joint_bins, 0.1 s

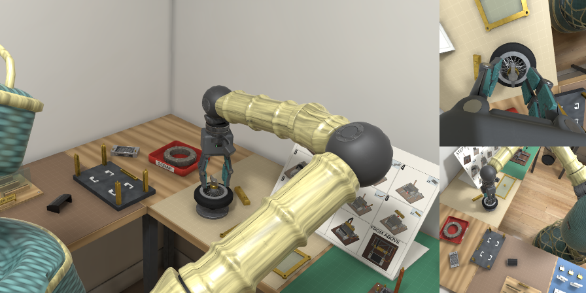R joints 132 41 53 103 118 78 24, 732 -213 109, 0 0 -100, -41 91 -1, 51. Torso joints 423. Camera -397 -453 820, 87 18 -47, 23 -97 6

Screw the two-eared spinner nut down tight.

127 129 130 128 127 129 112 25 128
